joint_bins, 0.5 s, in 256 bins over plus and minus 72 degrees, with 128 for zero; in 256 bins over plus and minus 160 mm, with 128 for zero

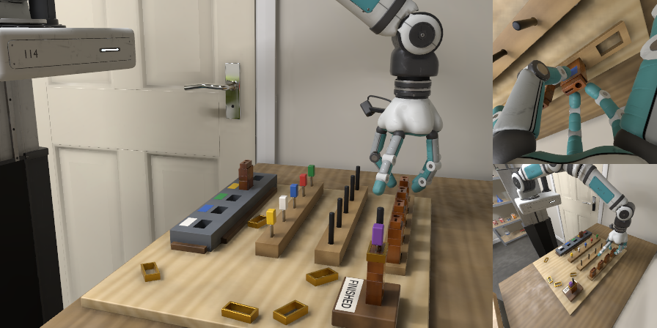R joints -23 69 57 0 54 15, 700 272 83, 0 0 -100, 99 14 0, 30, tips 0 -22 147, 113 -37 129, 14 19 147, -14 19 146, -113 -37 129. Torso joints 809. Base. Camera 853 -639 343, -44 86 -25, 89 46 -1

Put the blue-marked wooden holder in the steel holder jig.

128 130 127 128 127 128 7 128 133 128 128 128 128 125 124 128 131 124 128 128 128 128 128 128 128 128
